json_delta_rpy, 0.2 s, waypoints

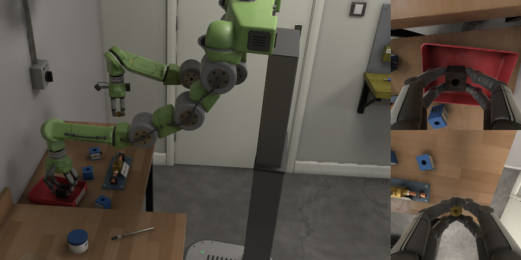R 534 -104 154, 0 0 -100, 34 -94 0, 0, tips 18 -4 145, 18 4 145, -18 6 147, -18 -5 147. L 617 290 42, -1 0 -100, 100 4 -1, 33, tips 18 25 146, 18 -24 146, -18 -24 146, -18 24 146. Base. Camera -89 1535 1164, 15 -83 -53, -98 -20 4

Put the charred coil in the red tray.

{"right": {"position": {"x": -0.5, "y": -0.7, "z": 0.3}, "rotation": {"roll": 0.1, "pitch": 0.3, "yaw": 0.2}, "thumb": {"thumb_x": 0.3, "thumb_y": 4.1, "thumb_z": -2.0}, "index": {"index_x": 0.0, "index_y": -7.5, "index_z": -3.7}, "middle": {"middle_x": 0.0, "middle_y": -10.0, "middle_z": -5.0}, "ring": {"ring_x": 0.0, "ring_y": 11.0, "ring_z": -5.2}}, "left": {"position": {"x": -0.5, "y": -0.5, "z": -7.2}, "rotation": {"roll": 0.0, "pitch": -0.2, "yaw": 0.0}, "grip": 0.15, "thumb": {"thumb_x": 0.0, "thumb_y": -13.0, "thumb_z": -4.0}, "index": {"index_x": 0.0, "index_y": 19.0, "index_z": -7.0}, "middle": {"middle_x": 0.0, "middle_y": 19.0, "middle_z": -7.0}, "ring": {"ring_x": 0.0, "ring_y": -20.0, "ring_z": -7.0}}, "base": {"forward": 0.4, "left": -0.2, "turn_left": 0.0}}
